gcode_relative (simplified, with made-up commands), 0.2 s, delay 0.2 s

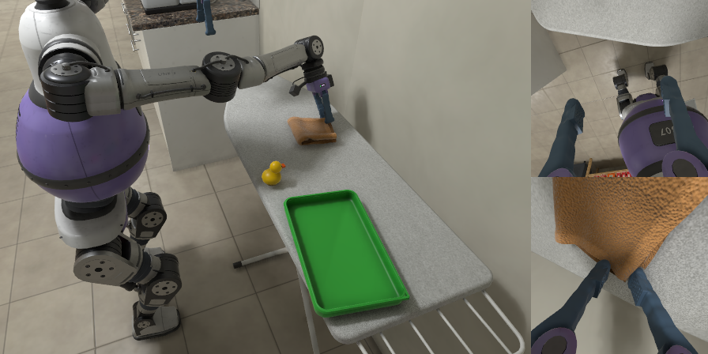R 706 -191 910, 17 -44 -88, 13 90 -42, 26. L 421 100 1132, 0 0 -100, 0 -100 0, 100. Camera 176 -1045 1563, 26 69 -68, 93 -36 0

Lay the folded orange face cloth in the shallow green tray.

T1 G91 G1 X-0.3 Y-0.8 Z-1.3 A-0.2 B-0.6 C0.5 S16.2
T2 G91 G1 X0.0 Y0.1 Z0.0
